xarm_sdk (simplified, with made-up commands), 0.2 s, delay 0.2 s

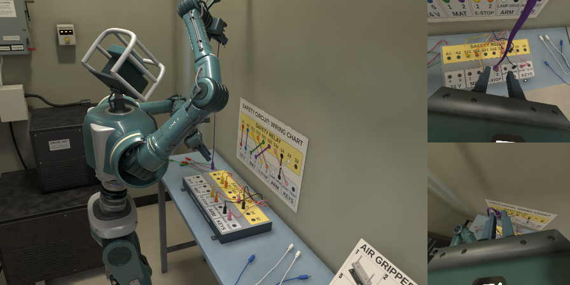R 397 -33 1597, 74 42 -53, 50 -87 1, 12. L 373 6 1122, 54 -19 -82, -34 -94 -1, 36. Base. Camera -130 -1184 1774, 37 83 -42, 92 -39 3
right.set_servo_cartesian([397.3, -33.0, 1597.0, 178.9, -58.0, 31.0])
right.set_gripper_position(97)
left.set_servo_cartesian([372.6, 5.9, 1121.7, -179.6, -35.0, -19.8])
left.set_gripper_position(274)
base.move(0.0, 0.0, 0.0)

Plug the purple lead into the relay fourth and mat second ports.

right.set_servo_cartesian([397.4, -33.2, 1597.0, 178.9, -58.0, 31.0])
right.set_gripper_position(2)
left.set_servo_cartesian([392.2, 1.9, 1079.6, -179.9, -35.0, -19.3])
base.move(-0.1, -0.1, 0.0)
